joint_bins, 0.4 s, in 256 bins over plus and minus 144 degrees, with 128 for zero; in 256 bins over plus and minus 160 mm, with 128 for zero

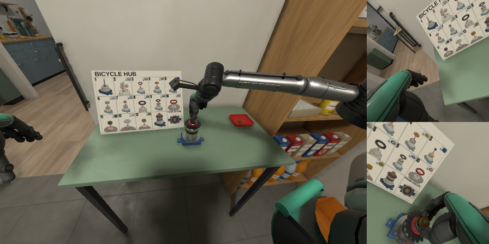R joints 129 67 -116 120 66 -75 76, 512 -270 147, 0 0 -100, 94 -34 0, 17, tips 17 29 125, 24 61 125, 7 61 125, -10 43 56, -22 42 51. L joints 60 58 -30 132 59 -101 51, 451 212 195, 0 1 -100, -100 0 0, 96, tips 15 12 123, 21 -106 124, 4 -106 125, -13 -107 122, -28 -104 102. Torso joints 230. Base. Camera 145 -38 444, 71 -36 -61, -41 -91 6

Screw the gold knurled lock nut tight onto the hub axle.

125 112 129 116 138 107 166 5 127 128 128 128 128 128 128 129 128 128 128 128 128 128 128 128 128 128 128 128 128 128 255 128 128 128 128 128 128 128 128 128 128 128 128 128 128 128 129 128 128 128
